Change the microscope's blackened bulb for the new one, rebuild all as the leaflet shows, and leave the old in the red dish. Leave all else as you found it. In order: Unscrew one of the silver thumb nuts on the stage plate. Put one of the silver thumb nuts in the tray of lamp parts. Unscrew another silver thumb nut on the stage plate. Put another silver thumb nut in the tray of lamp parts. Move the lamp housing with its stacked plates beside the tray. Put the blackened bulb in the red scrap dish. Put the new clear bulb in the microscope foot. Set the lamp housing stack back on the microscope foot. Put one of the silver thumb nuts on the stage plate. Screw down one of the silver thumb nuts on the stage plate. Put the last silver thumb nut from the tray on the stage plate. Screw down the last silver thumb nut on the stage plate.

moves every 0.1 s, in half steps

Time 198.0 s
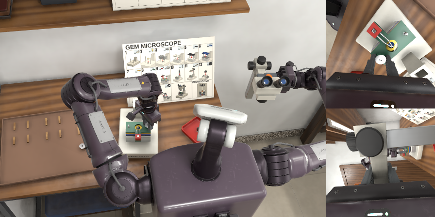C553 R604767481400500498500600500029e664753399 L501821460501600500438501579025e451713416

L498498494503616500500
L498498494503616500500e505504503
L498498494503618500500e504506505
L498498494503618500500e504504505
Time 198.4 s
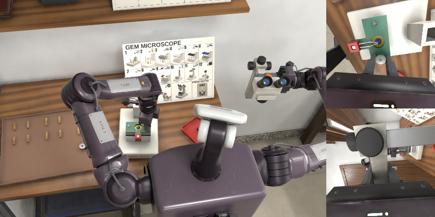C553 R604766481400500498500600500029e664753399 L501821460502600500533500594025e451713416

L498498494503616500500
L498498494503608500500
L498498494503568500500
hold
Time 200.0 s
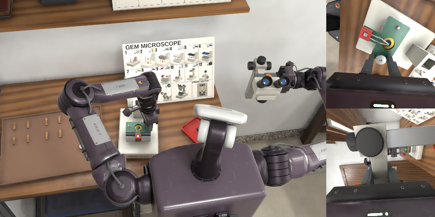C553 R603767481400500498500600500029e664753399 L501821460502600500463500593033e446720416

L499496496497384500500
L496498495498382501500
L496498495500382500500
L498498497499384498500e501514504
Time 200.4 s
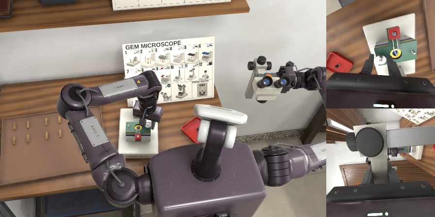C553 R604767481400500498500600500029e664753399 L501821460502600501402501518033e444726417

L498498497499384498500e509500505
L499498496499384498500e509498505
L498498494499384498500e509500505
L496498495497382500500
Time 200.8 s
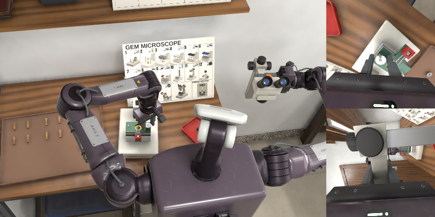C553 R604766481400500498500600500029e664753399 L501821460502600501424502435033e444726417

L496498495497382500500e507502505
L496498495499384498500e508498504
L499498496499384498500e508496504
L499498496499382498500
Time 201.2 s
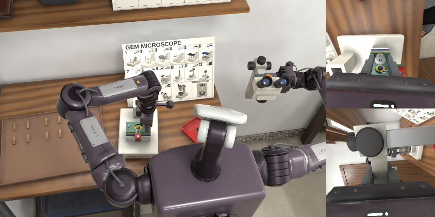C553 R603766481400500498500600500029e664753399 L501821460502600501503501400033e443726417

L498498497497382500500e511500507
L496500495497384500500e509498505
L496498495499384498500e508496504
L498498494499384498500e505502503
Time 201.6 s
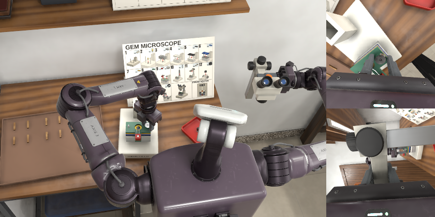C553 R604767481400500498500600500029e664753399 L501821460502600501580499440033e444726417

L498496497499382498500e504510505
L496498495497382500500e507504505
L496498495497392500500
L499498496500434500500
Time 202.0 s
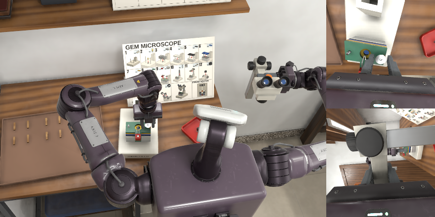C553 R603767481400500498500600500029e664753399 L501821460501600500599499517033e443727417

L499498496502478499500
hold
L496498495500500500500
L496498495500502500467
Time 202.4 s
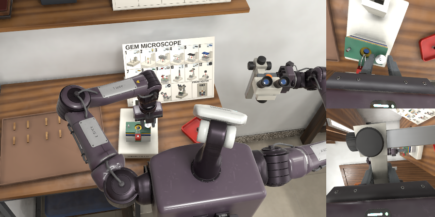C553 R603766481400500498500600500029e664753399 L501821460502600501598498521033e443728417

L498500497500510500500
L498498497500526500500e512492506
L499498496502564499500
L498498494503598500500e515478503
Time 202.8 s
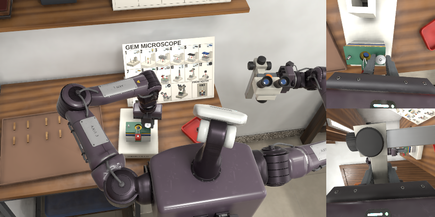C553 R603767481400500498500600500029e664753399 L501821460502600500600498496025e444726417

L498498494503612500500
L498498494503616500500e517474502
L498498494503618500500
L498498494503618500500
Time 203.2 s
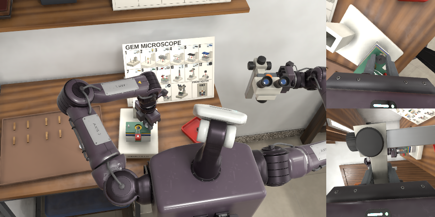C553 R603767481400500498500600500029e664753399 L501821460502600500552499414024e446720416

L498498494504616502500e525472503
L498498494504618502500
L498498494503618500500
L498498494503618500500
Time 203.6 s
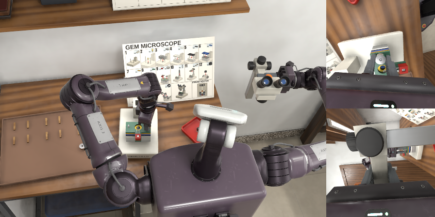C553 R604767481400500498500600500029e664753399 L501821460502600500465500406024e449715416

L498498494503616500500e515488503
L498498494503616500500e507502505
L498498494504616499500e501508504
L498498494504618499500e502506503
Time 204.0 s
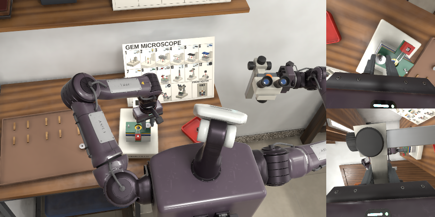C553 R604767481400500498500600500029e664753399 L501821460501600500405501468024e450713416

L498498494503618500500e504506505
L498498494503616500500
L498498494502616499500e507504505
L498498494501618502500e505508506
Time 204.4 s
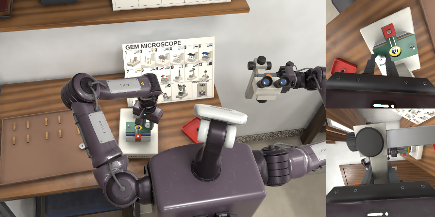C553 R604767481400500498500600500029e664753399 L501821460502600501416501554024e450713416

L498498494501618502500e505506506
L498498494503616500500e504504505
L498498494503616500500e508500504
L498498494503616500500e507504505
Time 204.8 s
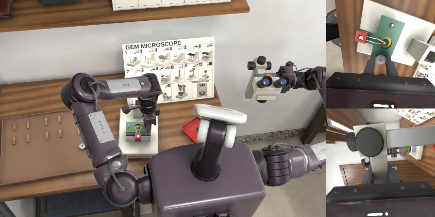C553 R603767481400500498500600500029e664753399 L501821460501600500489500599024e450713416

L498498494503616500500e509502505
L498498494503618500500e507502505
L498498494503618500500
L498498494503608500500
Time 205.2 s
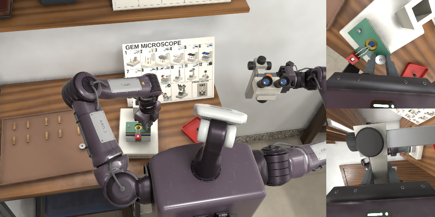C553 R604766481400500498500600500029e664753399 L501821460501600500562499578024e451712416

L498498494502568499500
hold
hold
L498498494500500500500
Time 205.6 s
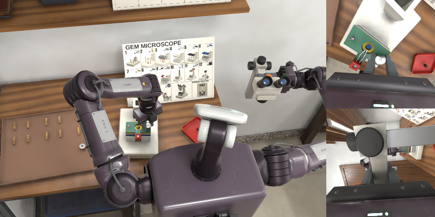C553 R604767481400500498500600500029e664753399 L501821460501600501583499556024e453710415

hold
hold
L498498494502488499515
L498498494502472499509
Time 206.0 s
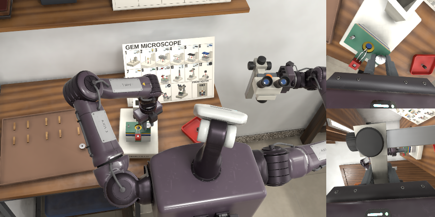C553 R604767481400500498500600500029e664753399 L501821460501600501579498561023e453710415

L498498497499438498500
L498498497499402498500
L496498495499386498500
L496498495499382498500
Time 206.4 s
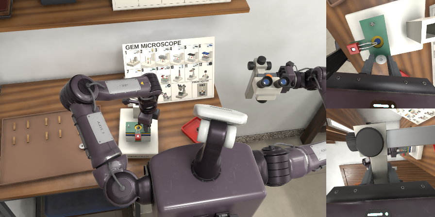C553 R604766481400500498500600500029e664753399 L501821460501600501529499596033e449715416

L498498497499382498500
L498498497499384498500
L498498497499384498500e495526507
L499498496499384498500
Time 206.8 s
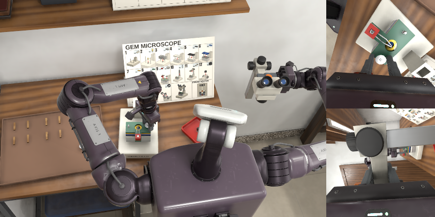C553 R603766481400500498500600500029e664753399 L501821460502600500435501576033e445721416

L498498494499384498500
L496498495497384500500
L498498497497382500500e505514506
L499500496500382500500e509500505
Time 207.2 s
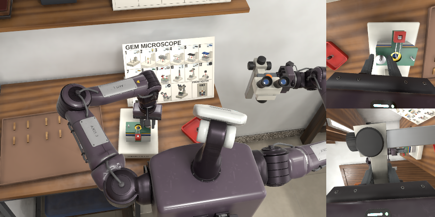C553 R603767481400500498500600500029e664753399 L501821460502600500400502496033e444726417

L499498496500384500500e509498505
L498496497499384498500e505500503
L496498495499382498500e502506503
L496498495497382500500e507500505
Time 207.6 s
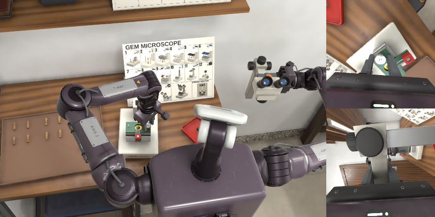C553 R604766481400500498500600500029e664753399 L501821460502600501441502420033e443726417

L498498494497384500500e507500505
L499498496499384498500e508498504
L499500496499384498500
L498498497499384498500e507502505
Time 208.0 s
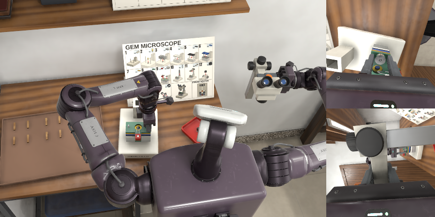C553 R604767481400500498500600500029e664753399 L501821460502600501525500403033e443727417

L496498495497382500500e507498505
L496498495497382500500e509496505
L499498496499384498500e505502503
L499498496499384498500e502508503
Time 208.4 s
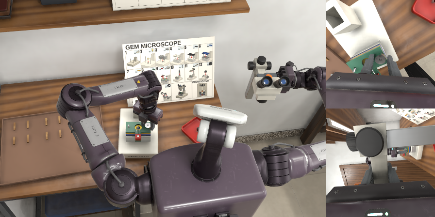C553 R603767481400500498500600500029e664753399 L501821460502600501586499449033e444726417

L496498495499382498500e505502503
L496498495499392498500
L496498495499434498500
L496498495500476500500
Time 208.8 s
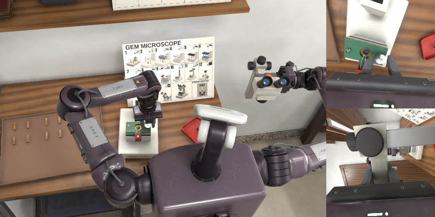C553 R603766481400500498500600500029e664753399 L500821460502600501598498521033e443728417

hold
hold
L498498497500512500467
L498498497500528500500
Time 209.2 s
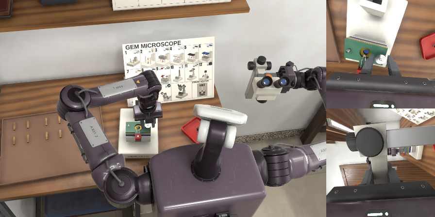C553 R604766481400500498500600500029e664753399 L501821460501600500599498515033e443728417

L498498497500562500500e514484504
L498498494503598500500
L498498494503614500500e515478503
L499498496503616500500
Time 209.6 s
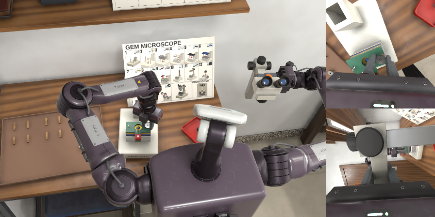C553 R603766481400500498500600500029e664753399 L501821460502600501589499455025e445724417

L499498496503616500500e520472502
L499498496503616500500
L499498496503618500500
L499498496504618502500e525472503
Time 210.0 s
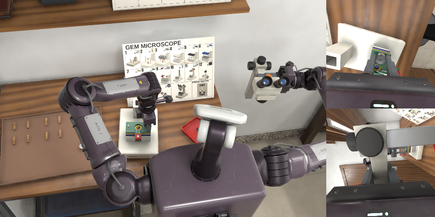C553 R603767481400500498500600500029e664753399 L500821460502600500520499402025e447718416

L499498496504616502500
L499498496503618500500
L498498494504618499500e511492501
L498498494504618499500e501504502
